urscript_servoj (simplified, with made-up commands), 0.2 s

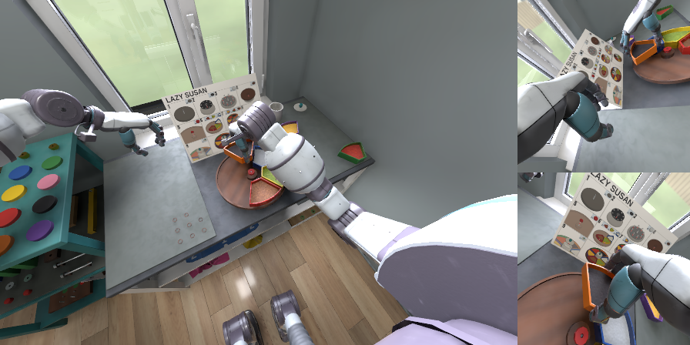R joints 46 21 -22 121 13 -94 26, 672 -134 130, 0 -2 -100, 100 7 0, 94, tips 22 0 153, 30 114 155, 6 114 155. L joints 118 54 -104 100 99 -40 -18, 749 185 196, 0 0 -100, -53 85 0, 42, tips 22 -27 153, 34 -89 155, 9 -90 155. Torso joints 437. Base. Head -22 56. Camera 203 -25 673, 51 -20 -83, -37 -93 0
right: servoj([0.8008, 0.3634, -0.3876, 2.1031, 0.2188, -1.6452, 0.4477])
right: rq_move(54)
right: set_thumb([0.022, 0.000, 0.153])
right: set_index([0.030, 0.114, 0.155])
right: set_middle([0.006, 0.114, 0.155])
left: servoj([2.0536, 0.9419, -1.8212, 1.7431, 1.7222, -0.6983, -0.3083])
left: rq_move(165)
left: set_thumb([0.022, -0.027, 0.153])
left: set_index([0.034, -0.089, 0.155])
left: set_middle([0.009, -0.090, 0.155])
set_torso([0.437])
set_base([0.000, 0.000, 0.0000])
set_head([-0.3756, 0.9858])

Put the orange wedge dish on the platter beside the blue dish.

right: servoj([0.8007, 0.3581, -0.3968, 2.0947, 0.2202, -1.6239, 0.4388])
right: rq_move(85)
right: set_thumb([0.022, 0.023, 0.154])
right: set_index([0.029, 0.098, 0.156])
right: set_middle([0.006, 0.107, 0.154])
left: servoj([2.0533, 0.9426, -1.8210, 1.7440, 1.7223, -0.6975, -0.3083])
left: rq_move(164)
left: set_middle([0.009, -0.089, 0.155])
set_base([0.000, 0.000, 0.0002])
set_head([-0.3728, 0.9857])
